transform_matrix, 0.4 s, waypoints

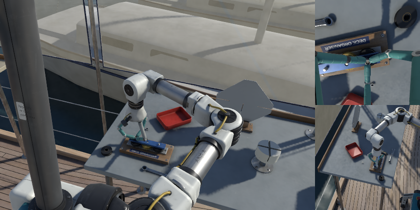R 540 -6 32, 0 0 -100, 68 73 0, 9, tips 0 -11 167, 11 5 167, -9 5 167. Camera -216 -291 855, 77 20 -61, 28 -96 4
matrix: -0.731 0.683 -0.001 0.540 0.683 0.731 0.003 -0.006 0.003 0.001 -1.000 0.032; gripper: 0.009; thumb: 0.000 -0.011 0.167; index: 0.011 0.005 0.167; middle: -0.009 0.005 0.167

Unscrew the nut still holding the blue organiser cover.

matrix: -0.401 0.916 -0.001 0.540 0.916 0.401 0.006 -0.005 0.006 0.001 -1.000 0.032; gripper: 0.015; thumb: 0.000 -0.014 0.167; index: 0.013 0.007 0.167; middle: -0.012 0.007 0.167
